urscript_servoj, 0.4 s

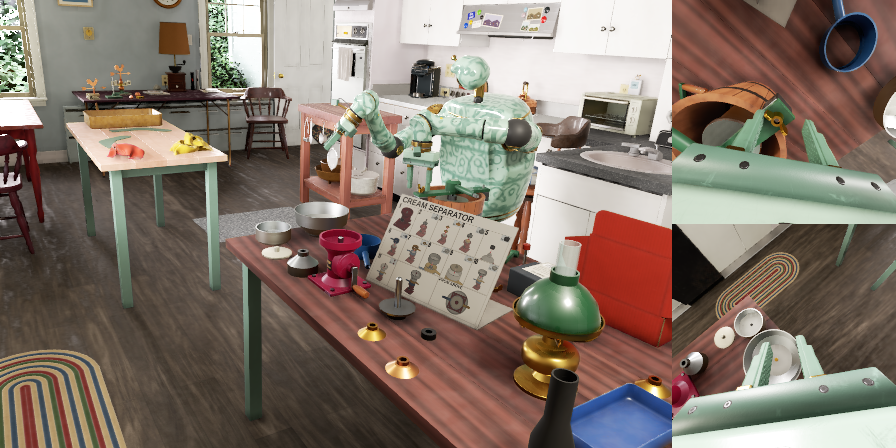R joints 80 -12 -15 71 104 141 -17, 698 -139 315, 56 -32 -77, -50 -86 -1, 34. L joints 117 40 -98 94 137 -110 117, 541 204 230, -1 1 -100, 47 -88 -1, 53. Torso joints 237. Base. Camera 1724 1621 709, -49 -81 -32, -86 51 4
servoj([1.3892, -0.2174, -0.2650, 1.2350, 1.8232, 2.4563, -0.2914]) # right
rq_move(176) # right
servoj([2.0357, 0.6926, -1.7175, 1.6493, 2.3826, -1.9195, 2.0475]) # left
rq_move(131) # left
set_torso([0.237])
set_base([0.000, 0.000, 0.0000])

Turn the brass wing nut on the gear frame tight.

servoj([2.0220, 0.6687, -1.7084, 1.5724, 2.3672, -1.9240, 1.9985]) # left
set_base([0.000, 0.000, -0.0005])
